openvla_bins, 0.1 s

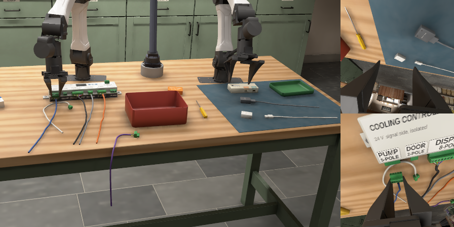R -421 -67 1739, 3 98 17, 95 -8 29, 25. L 264 -126 1816, -6 99 -10, 98 7 20, 75. Camera 762, 6 -90 -43

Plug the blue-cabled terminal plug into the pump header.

127 128 131 129 128 128 49 128 128 128 128 128 128 255
